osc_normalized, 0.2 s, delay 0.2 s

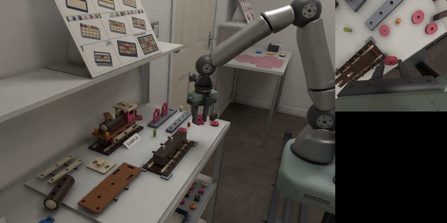R 471 130 111, 2 -1 -100, -56 -83 0, 39. Base. Camera 167 1047 591, 40 -81 -43, -89 -46 4

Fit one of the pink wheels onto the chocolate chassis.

[-0.024, 0.095, -0.017, -0.080, -0.168, 0.122, 0.40, 0.000, 0.000, 0.000]
